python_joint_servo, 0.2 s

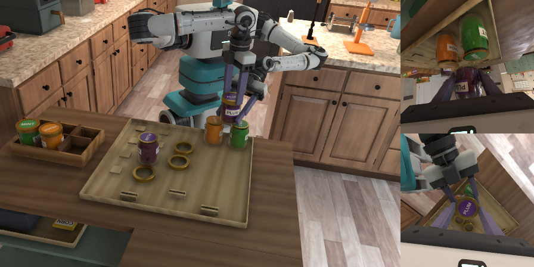R joints 120 46 -98 107 114 -97 161, 409 -199 1114, 0 1 -100, 99 -17 0, 71. L joints 77 16 -87 112 44 -40 40, 411 -207 1038, 28 -83 -47, 95 32 0, 67. Torso joints 389. Base. Camera 1176 -938 1636, -66 52 -54, 58 81 8
right.servo_j([2.093, 0.806, -1.703, 1.870, 1.991, -1.696, 2.810])
right.gripper.move(0.071)
left.servo_j([1.337, 0.282, -1.520, 1.957, 0.760, -0.693, 0.691])
left.gripper.move(0.067)
torso.move(0.389)
base.move(0.000, 0.000, 0.000)

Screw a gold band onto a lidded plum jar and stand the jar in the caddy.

right.servo_j([2.094, 0.806, -1.706, 1.871, 1.991, -1.695, 2.828])
right.gripper.move(0.061)
left.servo_j([1.331, 0.284, -1.510, 1.972, 0.736, -0.720, 0.716])
left.gripper.move(0.095)
